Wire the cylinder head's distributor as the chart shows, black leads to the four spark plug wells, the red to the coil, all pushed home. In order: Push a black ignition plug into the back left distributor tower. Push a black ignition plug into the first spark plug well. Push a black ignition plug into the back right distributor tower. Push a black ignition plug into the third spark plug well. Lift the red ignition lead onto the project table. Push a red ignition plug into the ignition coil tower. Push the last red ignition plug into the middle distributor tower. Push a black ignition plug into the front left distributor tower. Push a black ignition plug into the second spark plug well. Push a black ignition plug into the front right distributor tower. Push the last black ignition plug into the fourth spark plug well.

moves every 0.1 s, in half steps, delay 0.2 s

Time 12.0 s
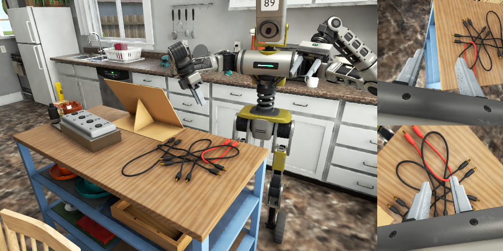C524 R512583479535594501541486410030e488558547 L598552466445571456433493574050e681563476

R469578418466444543500 L463518473508484481500e453460488
R471578418464444541500 L474512482507490487500e463470493
R475578420463446539500 L483506487503492492500e482476498
R480576430465450535500 L492502495
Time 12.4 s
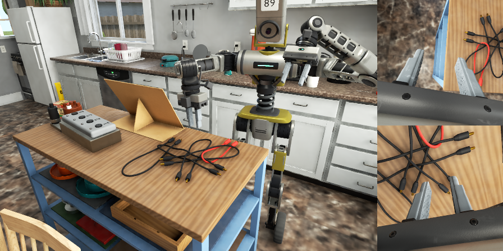C524 R505600463506599489577489437030e494557540 L589557460463582456423499564050e670553473

R485576443468456529500
R490568461474466520500
R496560476479476512500 L500500500
R501544486484486505500
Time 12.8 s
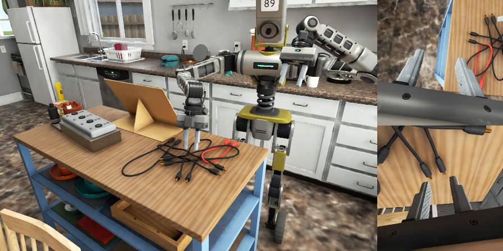C524 R501617450491594467595498469030e495565539 L588558459466583456422501562050e667549472

R501530494492492503500
R502512498
hold
hold
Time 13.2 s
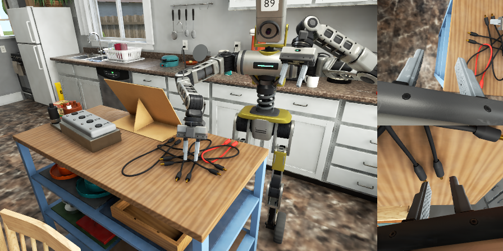C524 R501625447491590458598500479030e494571542 L588558459465583456422500562050e667549472

R500500500
hold
R500508496498500500500
R497516492
R495530486
R494540480498502500500
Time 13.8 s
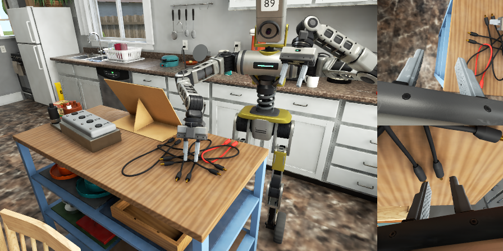C524 R501626447491590457598500479030e494572542 L588558459465583456422500562050e667550472

R494546478
R494544478
R494536482498500500500
R497528488
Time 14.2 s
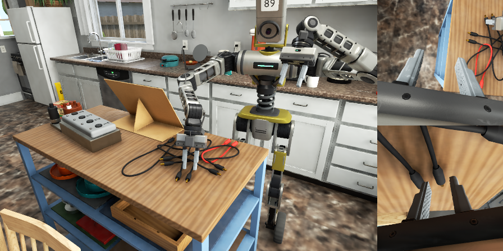C524 R499634443490590456598500478030e498575539 L588558459465583456422500562050e667550472

R497516492
R498508496500500502470
R500502498
hold
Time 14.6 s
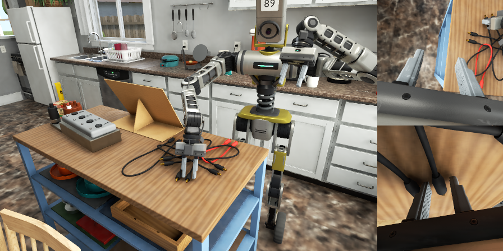C524 R498640441490589456597500478030e502578536 L588558459465583456422500562050e667550472

hold
R500498500
R500488504502506498500
R503474508504512498500
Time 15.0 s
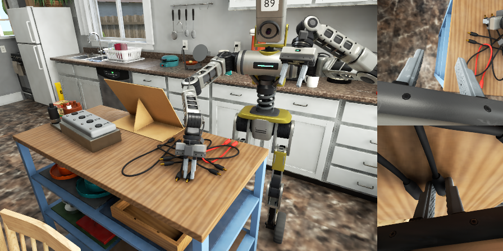C524 R498640440490589456598500478016e502578536 L588558459465583456422500562050e667550472

R505454516508522497500
R508434523512530495500
R511416531515538493500
R515404535519544488500
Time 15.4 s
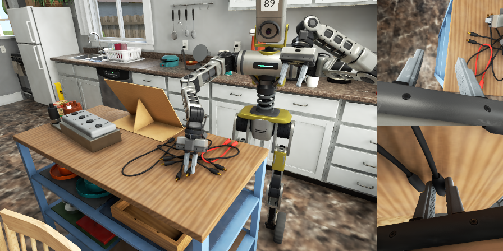C524 R499633443486591461594500466016e501575536 L588558459465583456422500562050e667550472

R517400539521550486500
R522400542519554484500
R527406550518558480500
R531412557516562475500
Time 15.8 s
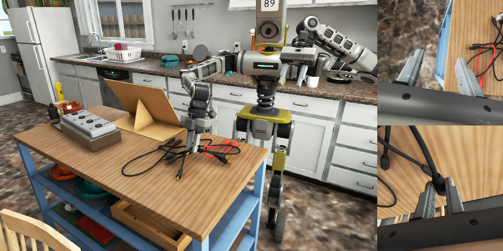C524 R502613450483596478578499437016e500565534 L588558459465583456422500562050e667550472

R538418565516566473500
R541424573513568469500
R545426574511570467500e467472535
R545426574507572467500e460460548
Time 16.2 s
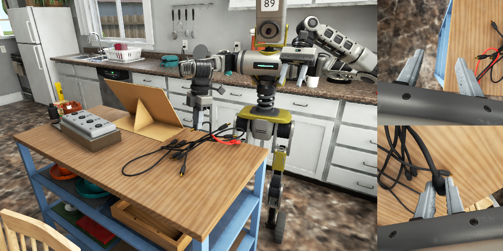C524 R509595463494600494541497409016e499556535 L588558459465583456422500562050e667550472

R547426572503572468500e455468560
R547428572499570466500e454482566
R544426568495570464500e454492572
R542426569491570465500
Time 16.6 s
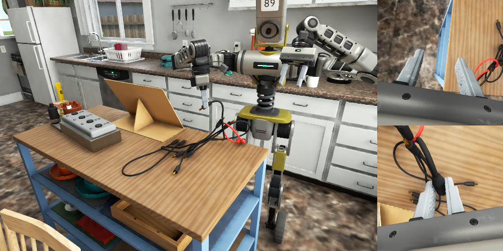C524 R518580479514599494489496401016e491550545 L588558459465583456422500562050e667550472

R542424567487570467500
R542424565483572471500
R540422563480572474500
R536422563476570476500
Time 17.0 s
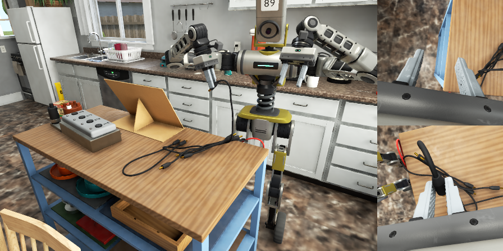C524 R526565493528593475440496420017e482548561 L588558459465583456422500562050e667549472

R534422563472570480500
R532422561471568485500 L500500502
R527422554473560486500 L495508507e504492502
R520420544475552488500 L485518513498500502500e506492501
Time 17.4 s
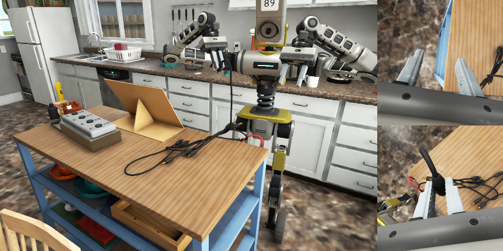C524 R534549507520582446408496461017e478544576 L588558459465583456422500562050e667549472

R513420531479538492500 L472534527494498505500e494504497
R508420519484526495500 L463548537491498507500e479514494
R503422506488516497500 L452560548489498509500
R500422500488510499500 L447568555487498511500
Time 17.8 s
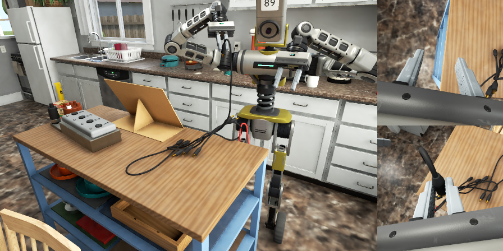C524 R537532516503570429400499495017e480533581 L583563463464581453421500561050e667549472

R498422498488508499500e522460494 L443572557487498511500
R498422498488508501500e522460496 L443572559487498511500
R500426498490506501500e522464494 L443570559487498511500
R500434496490506501500 L443570559487498509500
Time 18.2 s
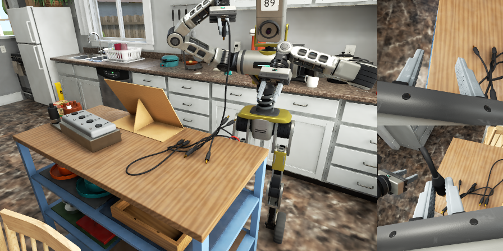C524 R537515516498564423400500503017e484525578 L572578474459573445420500560050e657554470

R497456494494506499500 L443572559487498509500e406508508
R497482492498504500500 L445572559487498511500e403482519
R497510488504502500500 L448572553487498511500e402472527
R499532486508500499500 L452572548487498511500e397474537
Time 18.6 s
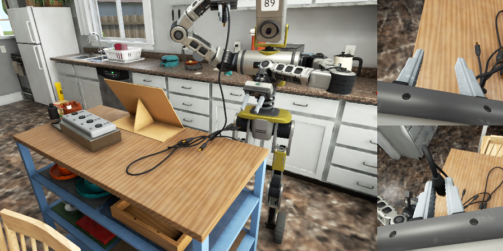C524 R537504515494561421400500507017e488518577 L560593487455564437419501559050e638559471

R499540486510500499500 L463566537489498509500e409478540
R499538488510500499500 L476556526491498509500e429482536
R501530490 L489544513493498507500e454496526
R501520494504500500500 L496528504e475500516
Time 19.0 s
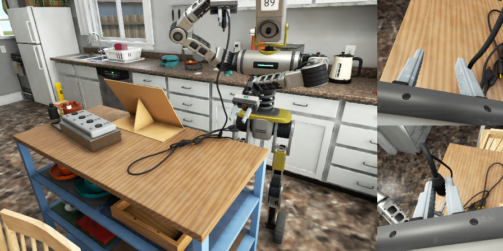C524 R537510512494565424400500508017e488519575 L550608496452554431418500557050e617554478

L498514500498500500500e489496507
L500504500
R500500500
hold
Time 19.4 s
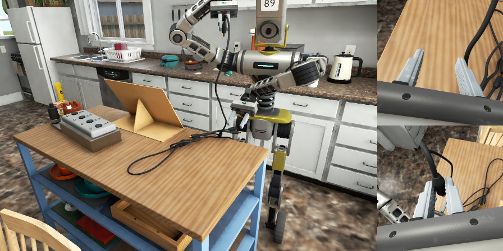C524 R537514511494567426400500508017e487520574 L549613497451550429418500557050e610553482

hold
hold
hold
hold
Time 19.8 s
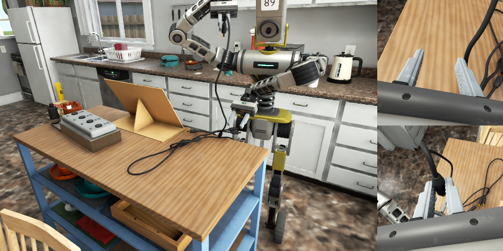C524 R537514511494567426400500508017e487520574 L549613497451550429418500557050e610553482

hold
hold
hold
hold
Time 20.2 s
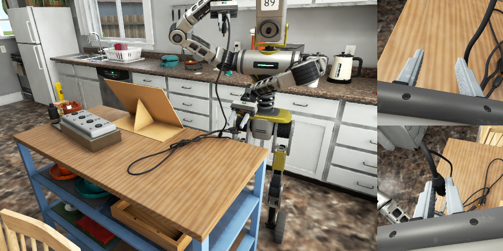C524 R537514511494567426400500508017e487520574 L549613497451550429418500557050e610553482

hold
hold
hold
hold
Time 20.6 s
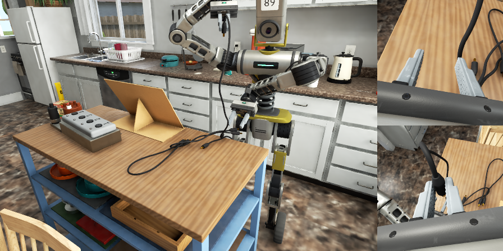C524 R537514511494567426400500508017e487520574 L549613497451550429418500557050e610553482

hold
hold
hold
hold
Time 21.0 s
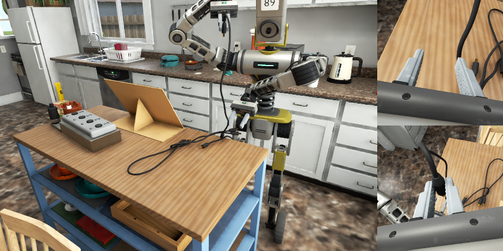C524 R537514511494567426400500508017e487520574 L549613497451550429418500557050e610553482

hold
hold
hold
hold
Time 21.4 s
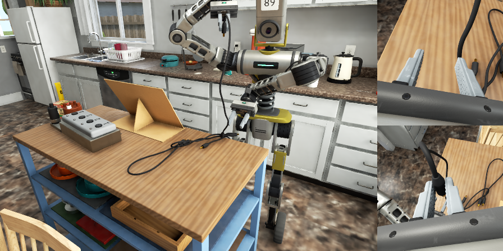C524 R537514511494567426400500508017e487520574 L549613497451550429418500557050e610553482

hold
hold
hold
hold
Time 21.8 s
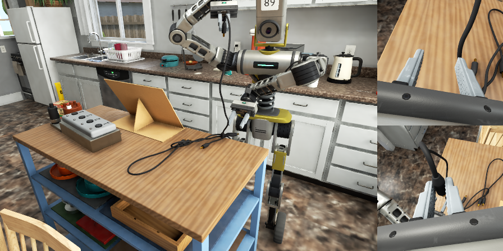C524 R537514511494567426400500508017e487520574 L549613497451550429418500557050e610553482

hold
hold
hold
hold
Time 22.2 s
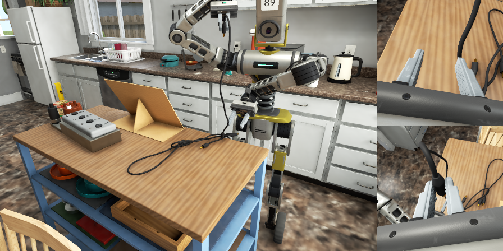C524 R537514511494567426400500508017e487520574 L549613497451550429418500557050e610553482

hold
hold
hold
hold
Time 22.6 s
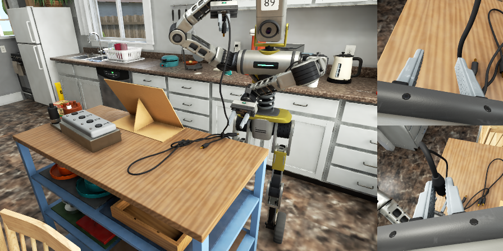C524 R537514511494567426400500508017e487520574 L549613497451550429418500557050e610553482

hold
hold
hold
hold
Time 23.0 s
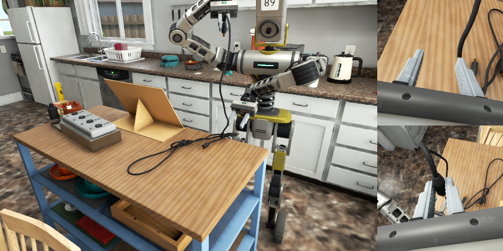C524 R537514511494567426400500508017e487520574 L549613497451550429418500557050e610553482

hold
hold
hold
hold
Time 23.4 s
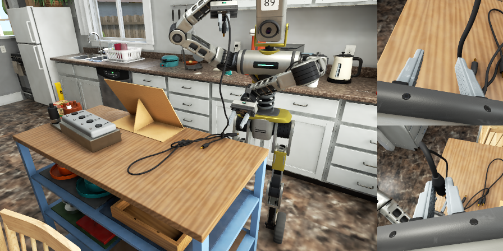C524 R537514511494567426400500508017e487520574 L549613497451550429418500557050e610553482

hold
hold
hold
hold
